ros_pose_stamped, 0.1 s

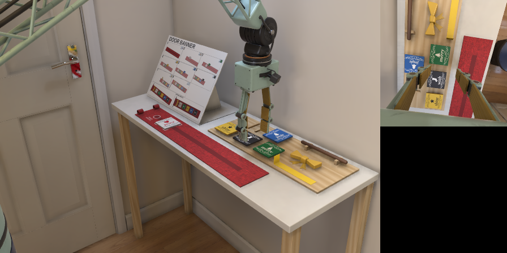R 952 146 82, -1 1 -100, -100 0 1, 86. Base. Camera 103 -730 699, 50 74 -44, 82 -57 -4
pose: {position: {x: 0.9517, y: 0.1462, z: 0.0819}, orientation: {x: -0.706, y: 0.708, z: 0.005, w: 0.001}}
gripper: {position: 0.0861}
base: {forward: 0.0000, left: 0.0000, turn_left: 0.000}

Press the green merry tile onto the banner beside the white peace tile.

pose: {position: {x: 0.9681, y: 0.1055, z: 0.0767}, orientation: {x: -0.706, y: 0.708, z: -0.002, w: 0.000}}
base: {forward: -0.0001, left: 0.0001, turn_left: 0.000}
